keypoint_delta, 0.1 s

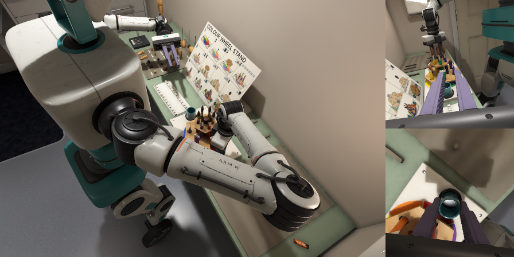R 125 726 396, 0 100 0, -53 0 -85, 40. L -70 586 759, 30 20 -93, -95 0 -30, 20. Base. Camera 787, 2 82 58, 100 -2 0

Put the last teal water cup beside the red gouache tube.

R500507500494499491505499508 L500500500 B500500500
